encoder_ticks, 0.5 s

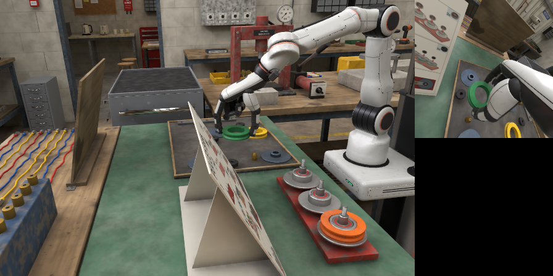R joints -19 2 102 -49 61 41, 625 113 125, 0 -2 -100, 92 -40 1, 56, tips 22 14 177, 21 119 178, 9 64 89, -14 60 80, -31 59 73. Torso joints 347. Base. Camera 854 1090 501, -12 -92 -37, -99 14 -3
1830,2072,3210,1491,2738,2519,56,22,14,177,21,119,178,9,64,89,-14,60,80,-31,59,73,347,0,0,2048

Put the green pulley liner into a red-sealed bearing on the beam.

1684,2048,3217,1500,2761,2506,41,23,40,174,23,92,175,9,64,89,-14,60,79,-31,59,73,348,0,0,2048
